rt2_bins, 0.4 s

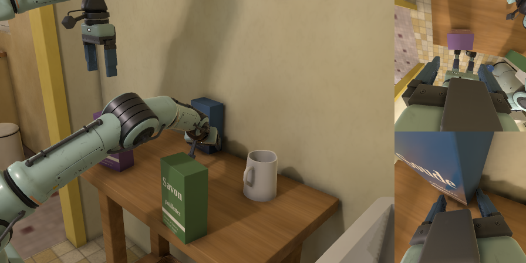R 635 -30 812, 65 41 -64, 54 -84 0, 74. L 348 105 1089, 0 0 -100, 0 -100 0, 94. Camera -137 -774 1291, 65 66 -37, 72 -70 0

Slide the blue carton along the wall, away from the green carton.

0 130 168 128 128 128 125 54 128 128 128 128 128 128 0
